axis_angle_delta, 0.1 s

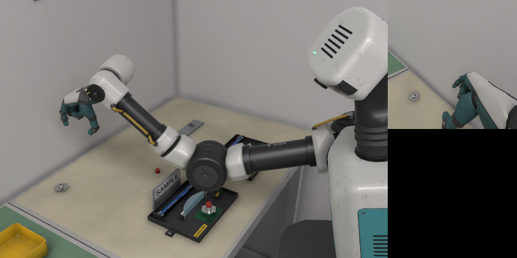R 761 -223 967, 17 -8 -98, 97 -16 18, 43, tips 16 8 118, 15 90 126, 6 43 75, -10 40 66, -22 39 60. Base. Camera 217 608 1477, 23 -85 -48, -97 -25 -1

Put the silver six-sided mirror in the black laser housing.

position: 2.1 2.6 -2.4; rotation: 0.35 0.85 0.40 3.9; gripper: 2.9; thumb: 0.1 1.1 -1.2; index: 0.0 -1.0 -1.6; middle: 0.0 0.0 0.0; ring: 0.0 0.0 0.0; little: 0.0 0.0 0.0
base: 0.0 0.0 0.0
